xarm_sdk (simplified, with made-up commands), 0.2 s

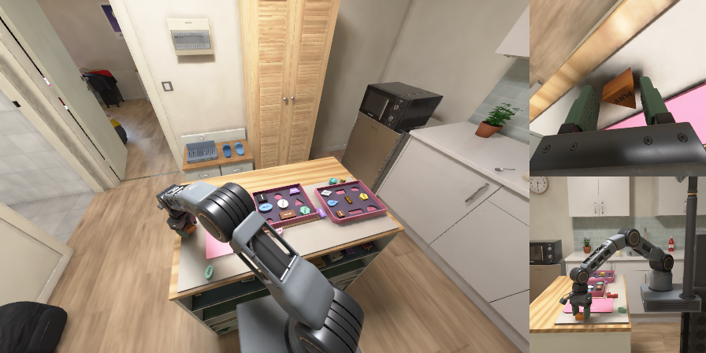R 497 360 933, 0 -1 -100, 89 -46 0, 55. Base. Camera 22 147 1581, 73 -18 -66, -24 -97 0
arm.set_servo_cartesian([497.1, 359.7, 933.0, 179.8, 0.5, 62.9])
arm.set_gripper_position(495)
base.move(0.0, 0.0, 0.0)

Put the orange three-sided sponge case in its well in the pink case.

arm.set_servo_cartesian([497.5, 359.9, 927.0, 179.7, 0.4, 62.9])
